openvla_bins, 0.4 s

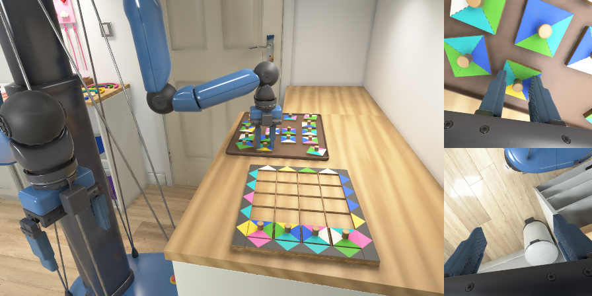R -248 158 493, 5 90 44, 48 -41 77, 94. L 141 -15 935, 5 90 43, 100 -3 -5, 33. Base. Camera 430, -5 -90 -44

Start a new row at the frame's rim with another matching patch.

128 128 128 128 128 128 255 128 128 128 128 128 128 15 128 128 128
